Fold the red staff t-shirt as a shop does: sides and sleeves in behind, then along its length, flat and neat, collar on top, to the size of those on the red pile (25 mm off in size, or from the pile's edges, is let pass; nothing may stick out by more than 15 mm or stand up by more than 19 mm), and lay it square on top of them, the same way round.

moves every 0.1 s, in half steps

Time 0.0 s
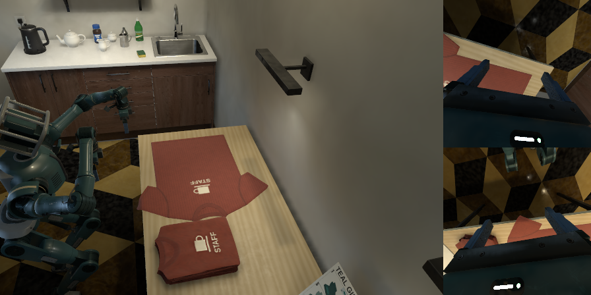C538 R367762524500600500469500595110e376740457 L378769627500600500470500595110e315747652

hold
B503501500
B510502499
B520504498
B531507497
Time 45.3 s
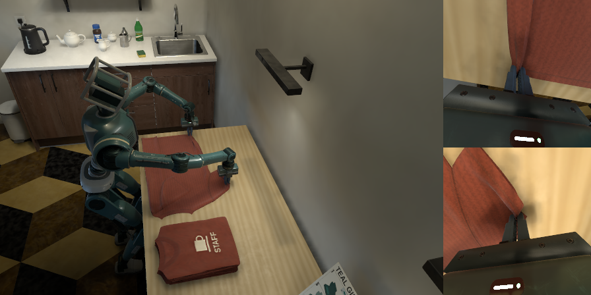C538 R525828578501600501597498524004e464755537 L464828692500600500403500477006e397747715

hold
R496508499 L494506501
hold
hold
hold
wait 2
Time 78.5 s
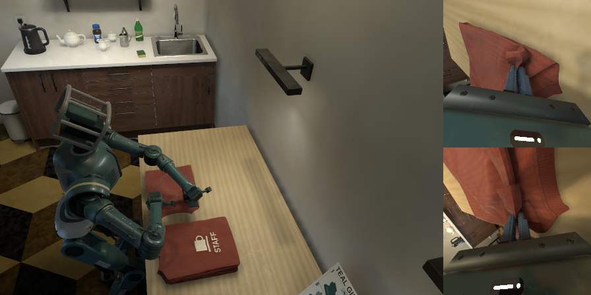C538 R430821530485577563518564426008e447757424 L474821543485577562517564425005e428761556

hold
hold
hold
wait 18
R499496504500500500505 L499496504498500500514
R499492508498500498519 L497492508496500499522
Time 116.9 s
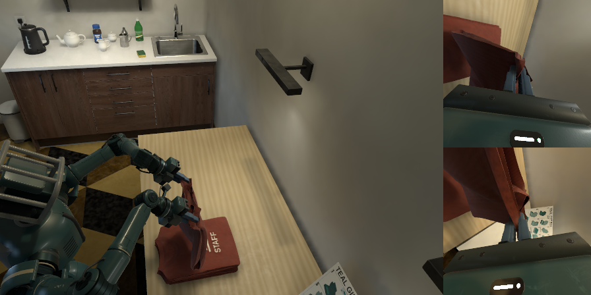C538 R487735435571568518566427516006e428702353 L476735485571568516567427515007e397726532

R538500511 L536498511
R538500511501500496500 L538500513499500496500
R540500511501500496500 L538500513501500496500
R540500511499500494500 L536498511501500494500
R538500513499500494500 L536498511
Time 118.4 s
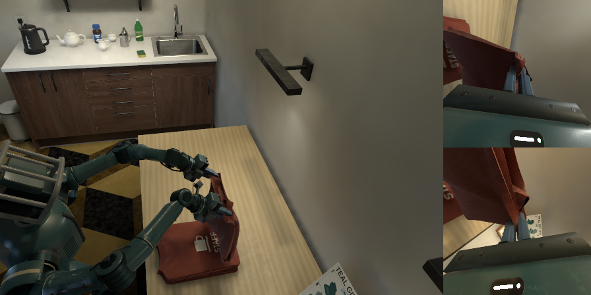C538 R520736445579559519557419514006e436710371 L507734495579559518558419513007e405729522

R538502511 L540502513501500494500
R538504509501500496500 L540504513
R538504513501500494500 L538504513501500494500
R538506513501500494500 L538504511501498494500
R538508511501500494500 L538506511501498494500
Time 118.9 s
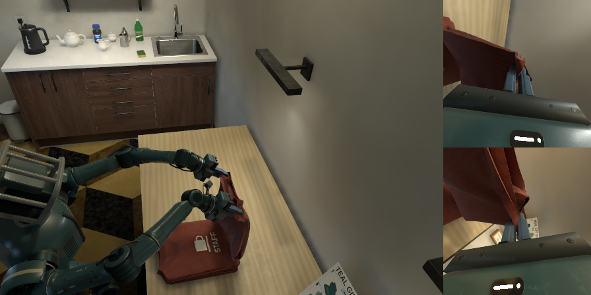C538 R530737448581555519554417513006e438714379 L518736498581556518554417513007e408730516

R536514509 L536510509
R533518508501500496500 L532516512501500496500
R525520509 L525522509
R519524506 L519524506
R512520502 L512520502
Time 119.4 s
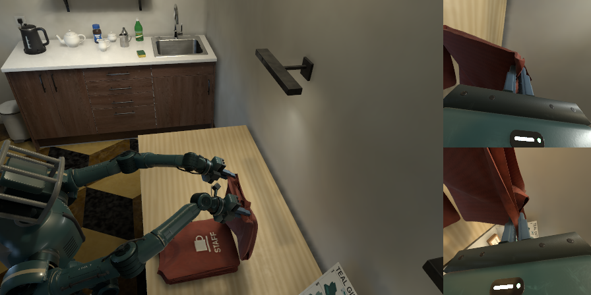C538 R538742450582553520552415512006e440720386 L525740500582554519552416512007e411732510

R508514501 L508514501
hold
R500500500
hold
hold
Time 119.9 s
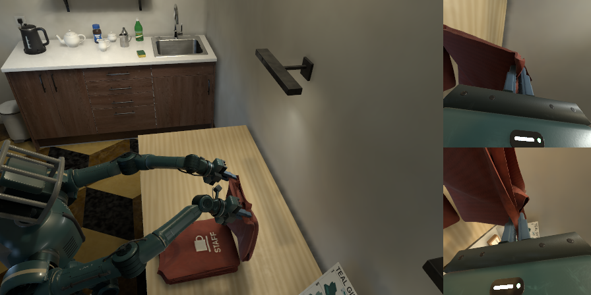C538 R538744450582553520552415512006e440722387 L527742500582554519552416512007e412733509

hold
hold
hold
hold
hold
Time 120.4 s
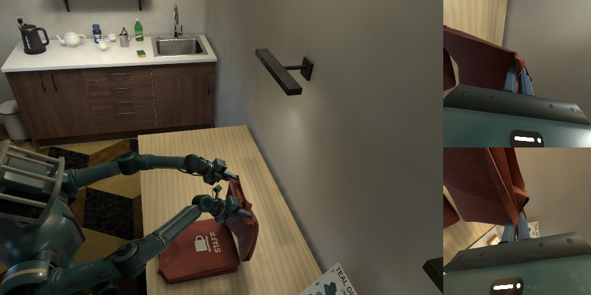C538 R538744450582553520552415512006e440722387 L526742500582554519552416512007e412733509

hold
hold
hold
R496504503 L495504505
R493510505 L491510507
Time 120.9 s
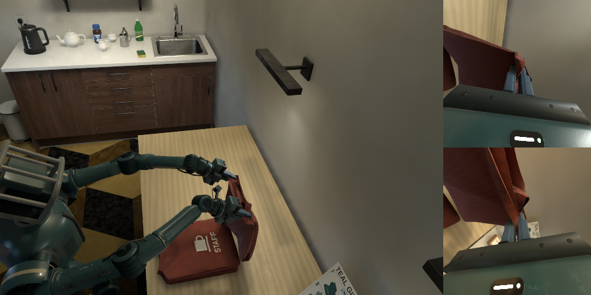C538 R538745451582553520552415512006e440722386 L526743500582554519552416512007e411733510

R488516504 L487516508
R484518502498500500500 L483520506
R477520497 L478522499498500502500
R475520493498500502500 L473522498e486504532
R473520492 L471520494498500502500e488504530
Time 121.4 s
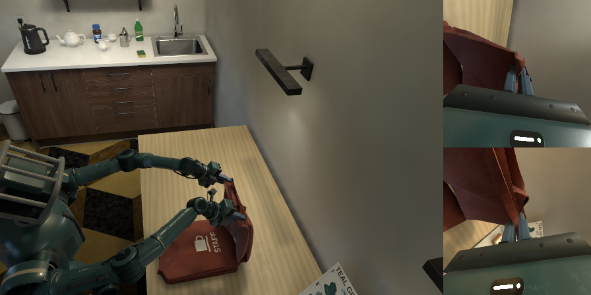C538 R533750450582554520553416513006e440720382 L520748501582555518553416512007e409736518

R473520492 L469518494500500502500
R471518492500500502500 L469518492501500504500
R471514492 L469514494
R468512490498500502500 L469512492498500502500
R467514492498500502500 L469514492498500502500
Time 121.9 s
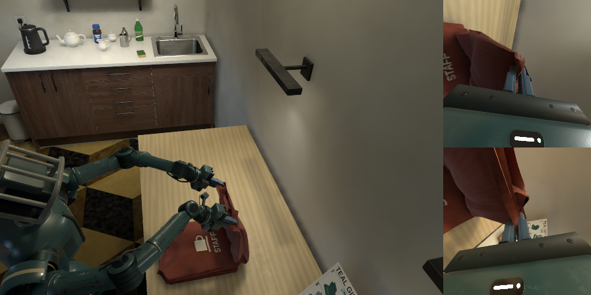C538 R524754448581556520554417513006e440718375 L512752498580557518555418513007e405738525

R469516492499500504500e495490480 L469514492
R471516492e494488483 L469516492500498502500
R470514490 L469516494501498504500
R471516492 L469516492499500504500
R473518492498500502500 L469518492
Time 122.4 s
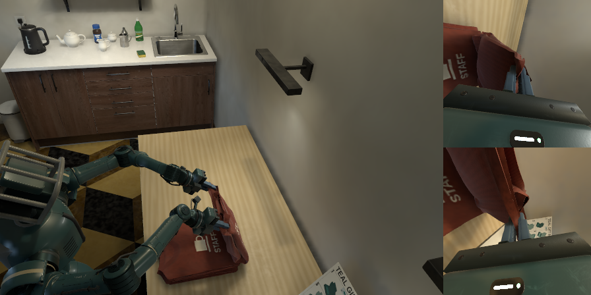C538 R517758446580557520556418514006e439716370 L505756497579559518557419513007e402740530

R473518492 L471520494
R473518492 L471520494500500502500e488502516
R473520492500500502500 L471520494
R473520492 L471518494
R475520493498500502500 L473520494498500502500
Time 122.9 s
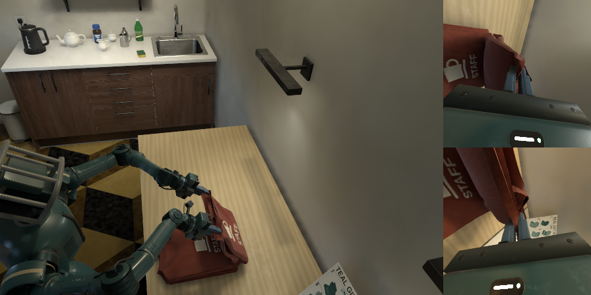C538 R509764444578559520557419514006e439716365 L496762494578559517558420513007e399742534

R475520493498500502500 L473520494
R475520493 L473522494500498502500
R475522491498500502500 L473522492500498502500
R475522493 L473522494
R477520493 L475520495498500502500
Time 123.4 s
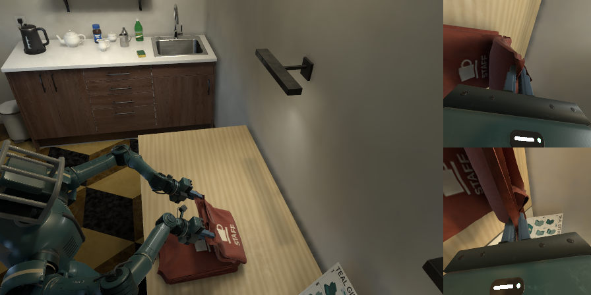C538 R502769442577561519559421515006e439717363 L489768493577561518559421514007e396745537

R481518494500502502500 L477518495
R487514496 L483514496500500502500
R492510497 L490512497
hold
R498502498 L498502500
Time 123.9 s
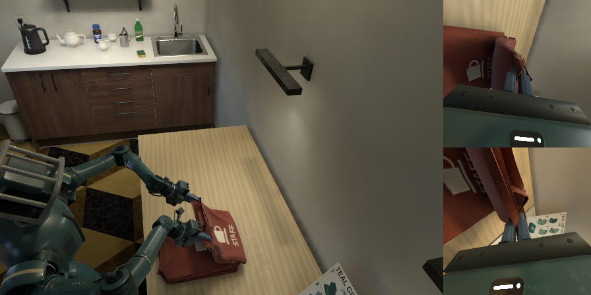C538 R500772442577562519560421514006e439718362 L486770492577562517560421514007e395747538

hold
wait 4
R504492499 L504492501
R506486501 L508486503
R510480503500500498500 L513480504
R515476504e498496500 L515476504e505482495
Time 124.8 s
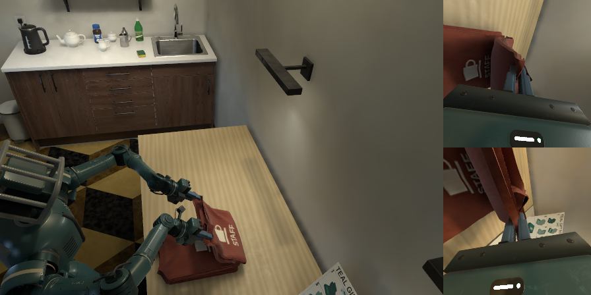C538 R501769442577561519559421514006e439717362 L488767492577562517560421514007e396746538

R517472504500500498500e495486507 L517472506500500498500
R519472504 L521470505
R519472506500500498500 L521470505500500498500
R521472505 L523470507502500498500
R521472505500500498500 L523470507
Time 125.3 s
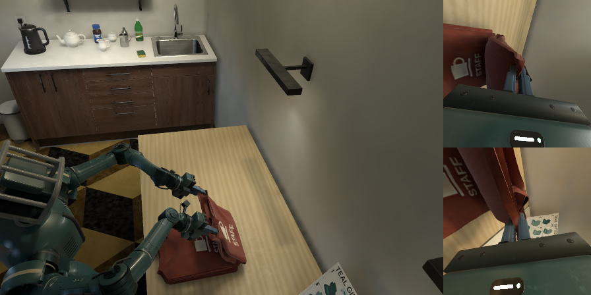C538 R506762443578560519559420514006e438715364 L494760494578561517559420513007e397742535

R521472505501500496500 L523472507500498498500
R523474505 L525474507499498496500
R525474505 L525474509
R525474507499500496500 L525474507501500496500
R525474507 L525474507
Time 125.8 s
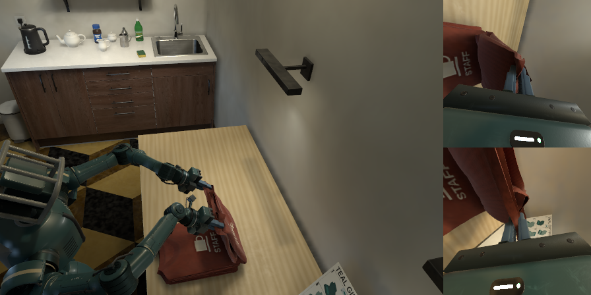C538 R513755445579558519556419514006e438714367 L500753495579559518557419513007e400739532

R525474507 L527474508501500496500
R527474504502500498500 L527474508
R527476506501498496500 L527476506
R527478506 L527476506501500496500
R529480506499500496500 L529480508
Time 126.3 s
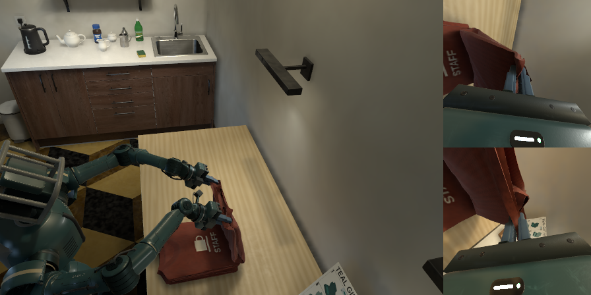C538 R520749447580556520555417513006e438714370 L508747497580557518555418512007e403736527

R529480508 L530482510
R531484508501500496500 L531482508499498496500
R533486508501500496500 L531484508
R533488508 L534486510501500496500
R533488508501500496500 L534488510501500496500
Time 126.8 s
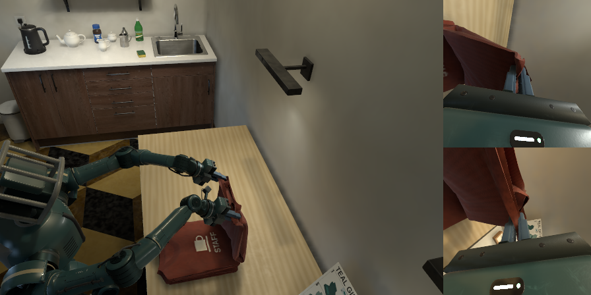C538 R529745449582554520553416513006e439716377 L516743500582555518553416512007e406735521

R533490508501500494500 L534490510501500494500
R533492508 L535492507
R536492509499500496500 L536494509501500496500
R536494509499500496500 L536494511501498496500
R535496507501500496500 L536496511501498496500
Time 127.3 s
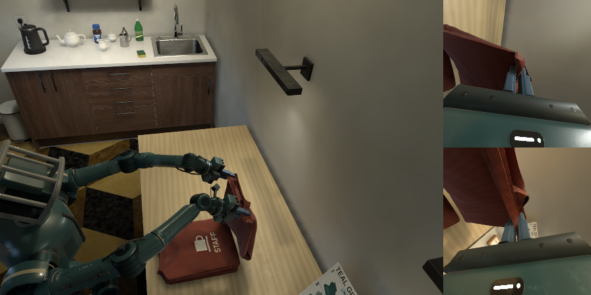C538 R538743452583551520550414512006e440720386 L526741502583552519550414512007e410734513

R533500508501500496500 L533500508501500494500
R533506508501500494500 L533506508
R532512510501500494500 L532512510501500496500
R525520505 L525518507501498496500
R516526502499500496500 L514526502501498496500
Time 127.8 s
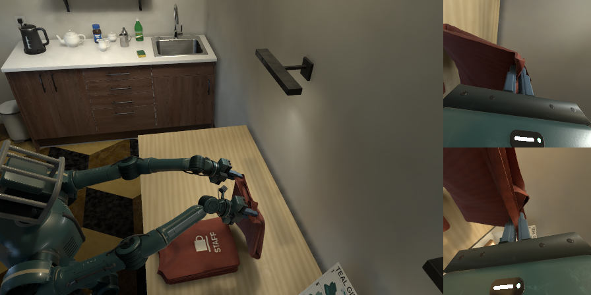C538 R546746454585548521547412512006e439728397 L534744504585549519547413511007e414734503

R508528501 L506530501
R502526500 L502528502500500498500
R500522500 L500522502
R502514500 L500514500
R500506500 L500506500
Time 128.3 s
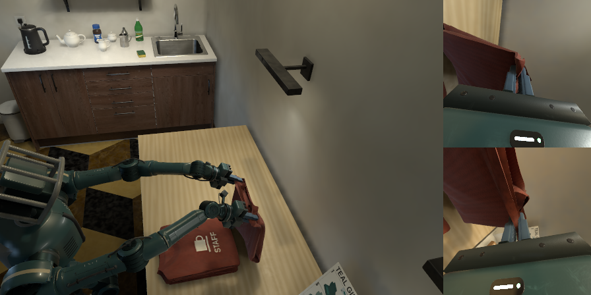C538 R546752454585548521546412512006e440731397 L534750504586548519547412511007e414738504

hold
hold
hold
hold
hold
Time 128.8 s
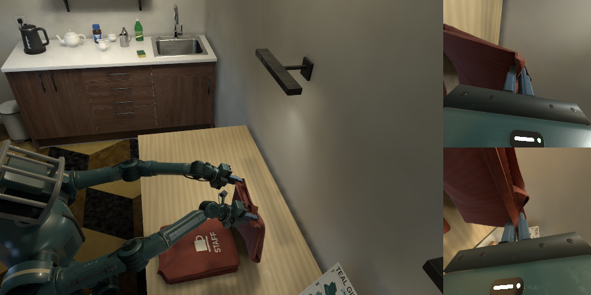C538 R546752454585548521546412512006e440731396 L534750504586548519547412511007e414738504

L498498502
hold
hold
hold
hold
hold
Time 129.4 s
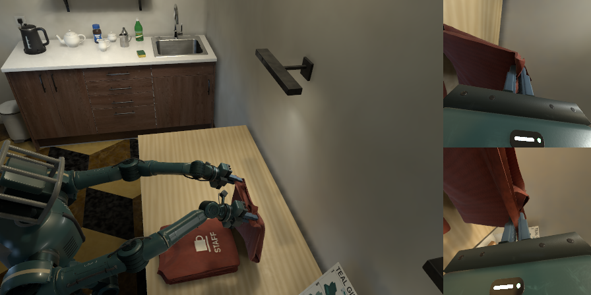C538 R546752454585548521546412512006e440730396 L534750504586548519547412511007e414738504

R494500499 L494498499
R485500496 L486498498500500502500
R477498493500502502500 L475500495
R473498492 L471500494499500504500
R469498492499500504500 L467500494499500504500
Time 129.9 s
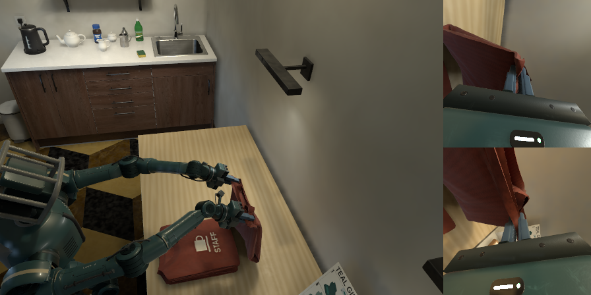C538 R542752453585549521547413511006e441727389 L529750503585550519548413511007e412738511

R466500490499500506500 L465498493499500504500
R464498491499500506500 L462500491499500506500e484492534
R464500491499500504500 L464502491499500506500
R464500489499500504500 L465500493499500504500
R464502491499500504500 L465502493499500504500
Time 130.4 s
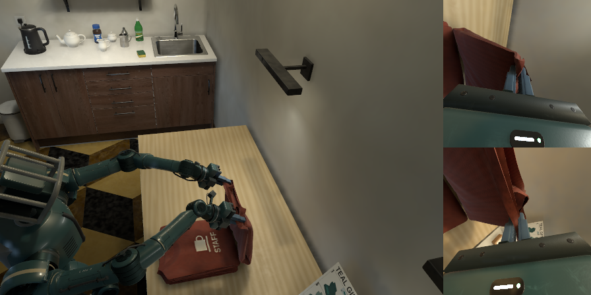C538 R532753450582553520551415512006e441721380 L520750501582554518552416512007e408738520

R464502491499500504500e495478475 L463502493499498504500
R466504490e493478477 L462504491
R466504490498500502500 L464504491501500504500
R464506491499500504500 L465506493
R466506490499500504500 L465504493499500504500
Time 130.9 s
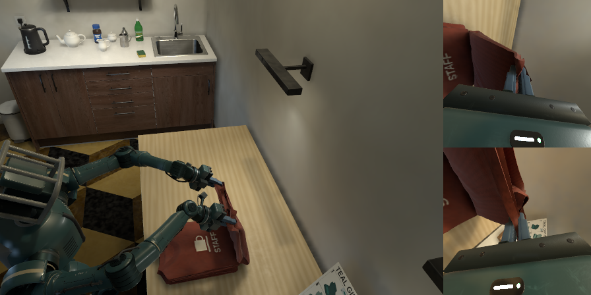C538 R523754448581556520554417513006e439716373 L511751498581556518555417512007e404738526

R466506490 L464506491
R466508490498500502500 L466508490499500504500
R466510490499500504500 L467510492
R469510492 L467510492499500504500
R469510492 L465514493
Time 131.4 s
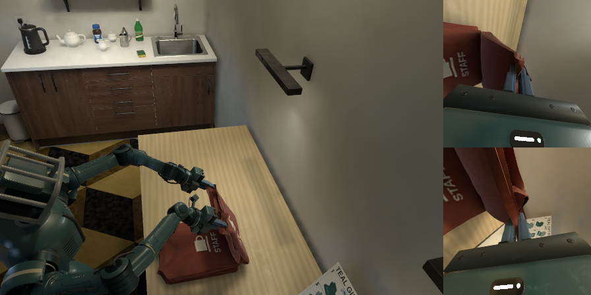C538 R515756446579558519557419514006e438714368 L503753496579558517557419513007e401739531

R469514492498500502500 L467514492
R471516492499500504500 L467516494501498504500e486498516
R473516492 L469516494
R471516492 L469516492
R471518492498500502500 L469520492499500504500
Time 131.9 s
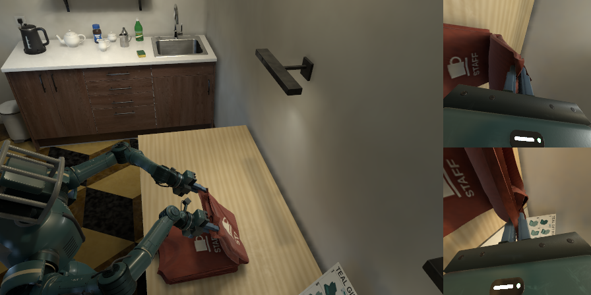C538 R507760444578560519558420514006e437713364 L494757494578560518559420514007e397740535

R473518492499500504500 L469518492
R473518492 L469520494499500504500
R471520492500500502500 L471522494
R473520492498500502500 L471522492
R475522491499500504500 L471522494501498504500
